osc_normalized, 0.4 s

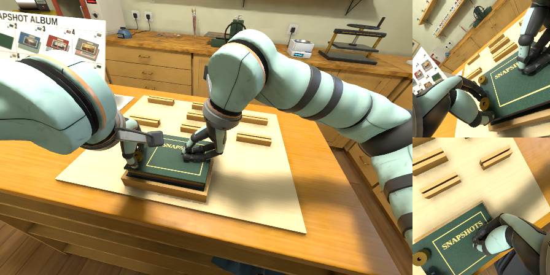R 492 -30 78, 12 78 -62, -9 -61 -79, 0, tips 14 34 104, 20 41 105, 5 37 103. L 497 77 78, -1 -1 -100, -100 -1 1, 31, tips 13 -17 104, 20 -61 105, 5 -61 105. Base. Head -10 23. Camera 253 -16 335, 73 -16 -66, -17 -98 6

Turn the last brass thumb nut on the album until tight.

[0.000, 0.000, 0.000, 0.000, 0.000, 0.000, 1.00, 0.000, 0.000, 0.000, 0.000, 0.000, 0.000, 0.000, 0.000, 0.000, 0.004, 0.000, 0.000, -0.002, -0.002, 0.043, 0.30, -0.008, -0.012, 0.001, -0.001, 0.016, 0.000, 0.000, 0.012, 0.000, 0.000, 0.000, 0.000, 0.000, 0.000]
